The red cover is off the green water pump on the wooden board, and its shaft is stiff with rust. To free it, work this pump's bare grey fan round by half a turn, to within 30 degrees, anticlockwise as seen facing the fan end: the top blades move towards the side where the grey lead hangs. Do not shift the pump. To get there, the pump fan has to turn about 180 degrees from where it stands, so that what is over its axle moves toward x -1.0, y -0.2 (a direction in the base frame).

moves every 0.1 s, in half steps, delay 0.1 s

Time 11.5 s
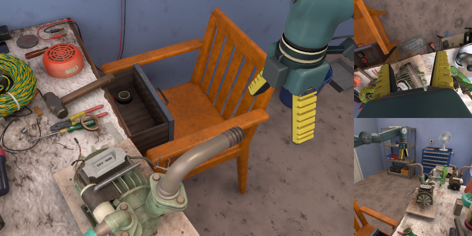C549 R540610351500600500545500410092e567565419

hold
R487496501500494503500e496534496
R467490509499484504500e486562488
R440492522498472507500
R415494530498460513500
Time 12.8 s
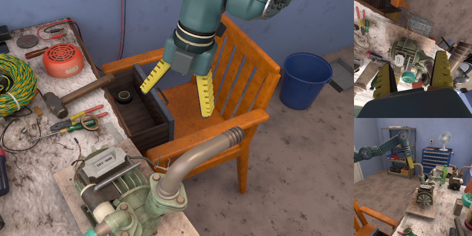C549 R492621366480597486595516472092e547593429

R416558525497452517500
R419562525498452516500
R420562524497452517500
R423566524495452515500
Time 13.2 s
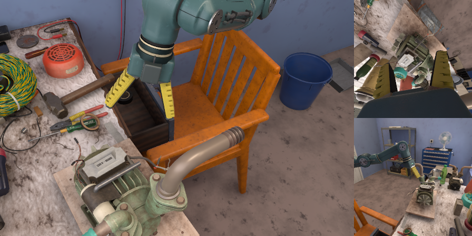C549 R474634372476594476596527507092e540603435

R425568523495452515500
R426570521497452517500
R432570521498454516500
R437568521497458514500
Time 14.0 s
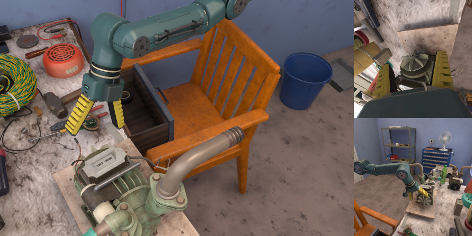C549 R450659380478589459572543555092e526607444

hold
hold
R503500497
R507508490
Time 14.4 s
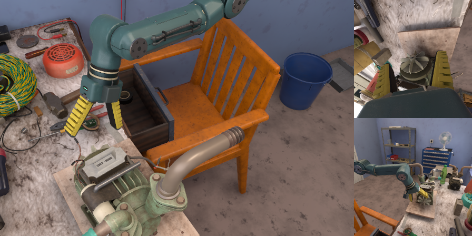C549 R450660380478588459571543555092e526607444

R512518483500498500500
R519526476
R522528474
R522528482
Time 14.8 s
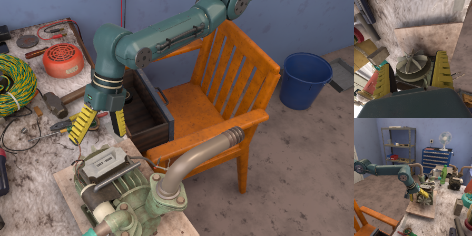C549 R453665376478589459571543556092e528607442

R516520493
R517514503
R517508509
R520508515
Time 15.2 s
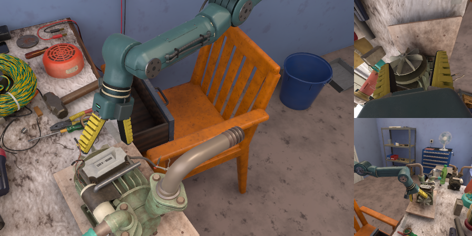C549 R457668376478589459571543556092e531613443

R521506516
R525514520
R526522522
R526528522
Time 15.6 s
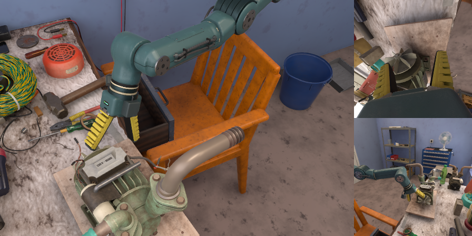C549 R461669379477588458571544555092e535621447

R524532519
R519534517
R517536514
R514538512
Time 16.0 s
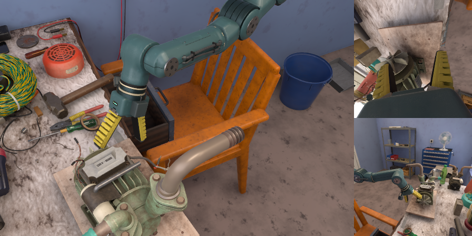C549 R464672381477587457570546555092e539627450

R513544510
R510542507
R507542504
R504536504
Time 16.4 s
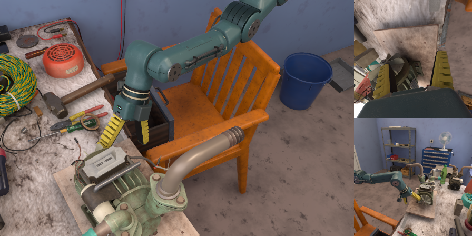C549 R465677382476587457570546555092e540630451

R503532503
hold
hold
R501514501
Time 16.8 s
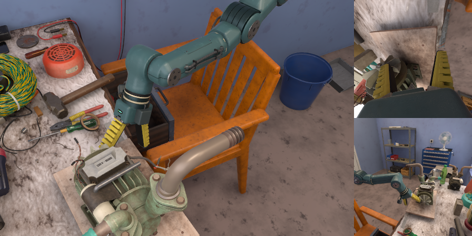C549 R466680382477587457570546555092e540630451

hold
R503512503
R503506509
R500498517
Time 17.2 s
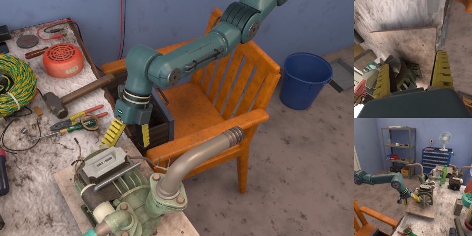C549 R466680382477588457570545555092e540630451

R494492531
R485486534
R471476514
R456468489
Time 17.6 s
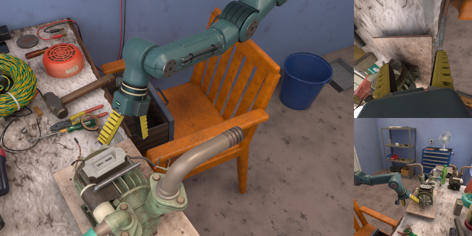C549 R461676387478588459571544556092e538629453

R450462474
R455464468
R462466464
R471468461
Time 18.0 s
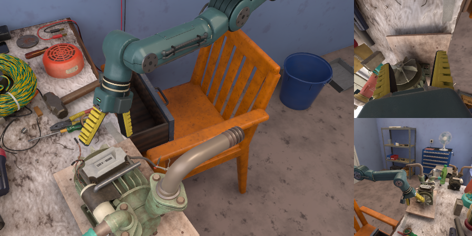C549 R452669380479589459571543556092e528614446

R492482463
R515496466
R529506481
R528502495
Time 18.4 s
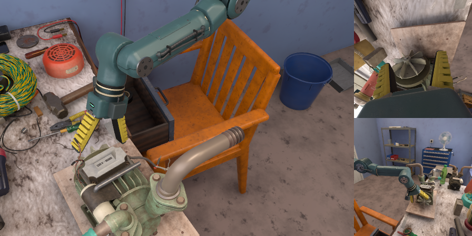C549 R455668375478589459571543556092e528607441

R527504510
R525506517
R525510520
R528520523
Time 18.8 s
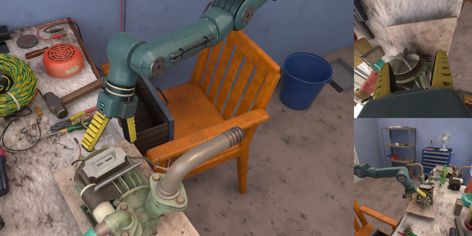C549 R460668378477588458571544555092e533617445

R528526523
R526532522
R521536519
R518538516
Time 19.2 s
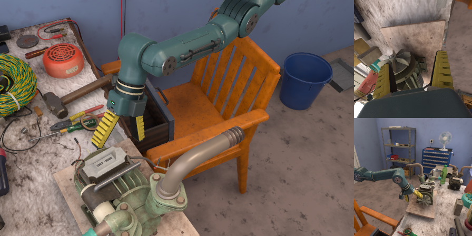C549 R464671380477588458570545555092e538625449

R515540513
R514542512
R510544507e500502503
R506544506e497498497
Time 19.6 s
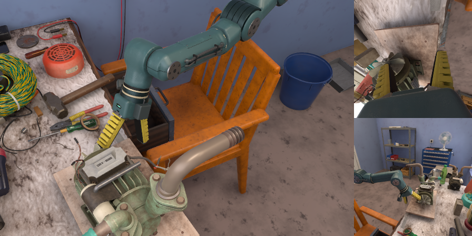C549 R465676382476587457570546555092e540628451

R504542504e494498494
R503534503e493498493
R501522501e493494493
Re493492493
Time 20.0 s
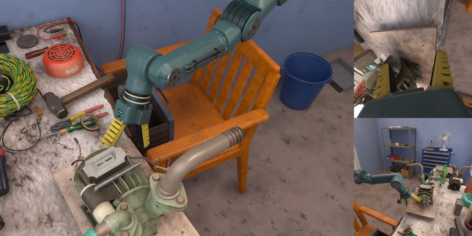C549 R465680382476587457570546555092e540629451

hold
hold
R501508510
R501500518
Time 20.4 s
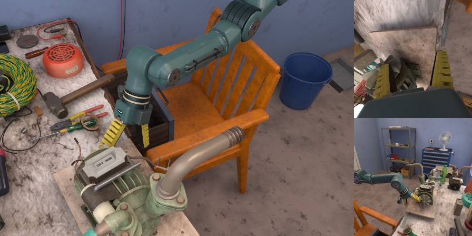C549 R466680382477587457570546555092e540629451

R495492532
R487484538
R478466538
R472450535
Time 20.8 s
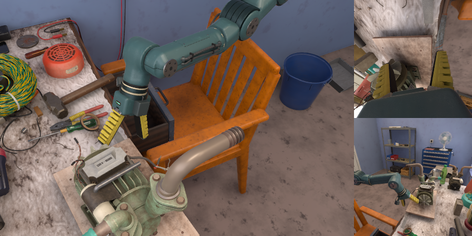C549 R463676390478588458571544556092e539629455

R470430529
R473418521
R477420511
R483434505
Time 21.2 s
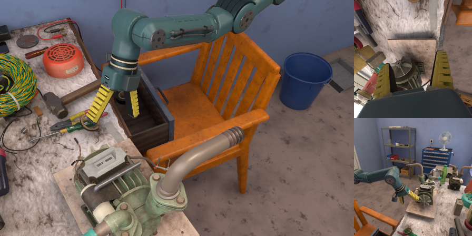C549 R458660395478588459571544556092e534623455

R491462503
hold
hold
hold
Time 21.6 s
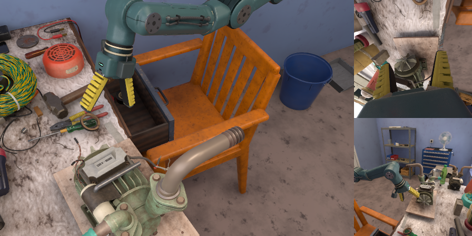C549 R456655395478589459571543556092e533621455

hold
hold
hold
hold
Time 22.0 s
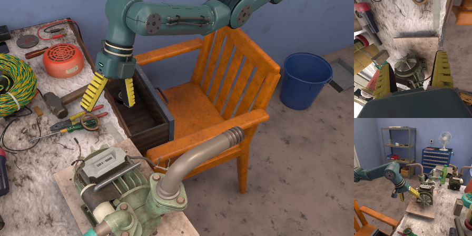C549 R457655395478589459571543556092e533621455

hold
hold
hold
hold
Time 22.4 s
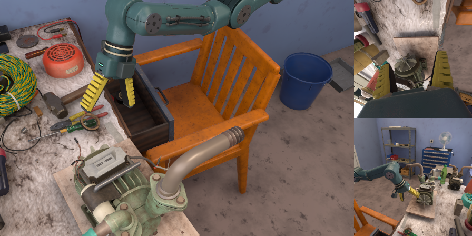C549 R457655395478589459571543556092e533621455

done
